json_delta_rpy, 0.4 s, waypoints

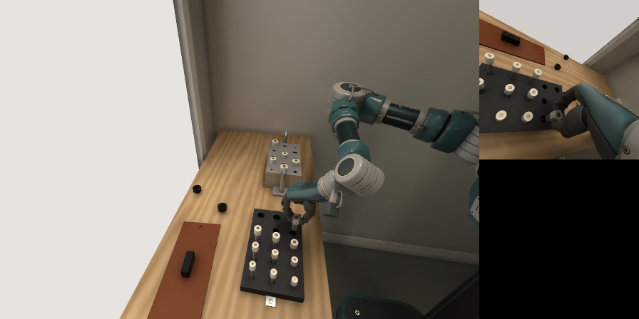R 498 -37 939, 0 0 -100, 89 -46 0, 14, tips 15 31 124, 24 59 126, 7 62 125, -10 41 57, -21 41 52. Base. Camera 583 391 1439, 13 -80 -59, -99 -15 -1

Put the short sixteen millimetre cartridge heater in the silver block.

{"arm": {"position": {"x": -2.9, "y": -73.7, "z": 46.4}, "rotation": {"roll": 0.2, "pitch": 0.0, "yaw": -5.0}, "grip": 0.01, "thumb": {"thumb_x": 2.1, "thumb_y": 17.4, "thumb_z": -5.1}, "index": {"index_x": -2.1, "index_y": -9.5, "index_z": -2.8}, "middle": {"middle_x": -0.5, "middle_y": -8.7, "middle_z": -3.4}, "ring": {"ring_x": 0.0, "ring_y": 2.0, "ring_z": -1.0}, "little": {"little_x": 0.0, "little_y": 1.0, "little_z": -1.0}}}
